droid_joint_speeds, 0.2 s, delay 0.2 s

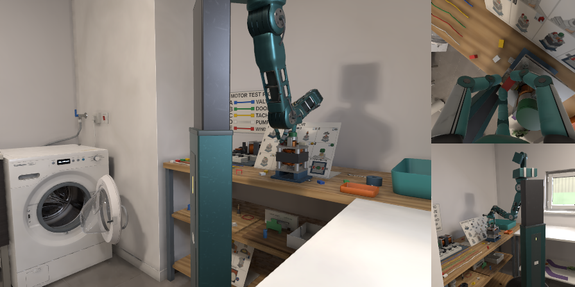R joints -32 14 102 66 -108 110, 295 310 187, -22 28 -94, 60 -72 -35, 22, tips 0 -12 148, 21 12 152, -19 11 152. Torso joints 781. Base. Camera -283 -900 296, 20 97 -10, 98 -20 0

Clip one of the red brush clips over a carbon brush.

[-0.01, -0.01, -0.07, -0.03, 0.04, -0.07, 1.00, 0.000, 0.055, -0.034, -0.065, -0.040, -0.056, 0.065, -0.040, -0.055, 0.000, 0.000, 0.000, 0.00]
